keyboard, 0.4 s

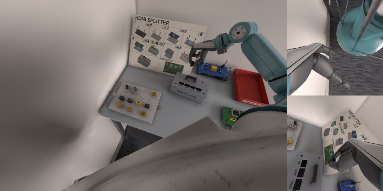R 258 416 471, -12 99 -9, -59 0 81, 1, tips 15 35 124, 16 58 125, 6 44 63. L -203 834 -239, 31 70 -64, 28 -71 -65, 96, tips 15 12 123, 21 -106 124, 4 -106 125. Base. Head -26 57. Camera 1430, 0 84 54, 100 0 0

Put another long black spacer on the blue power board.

R> d77 f8 w51 e3 x1
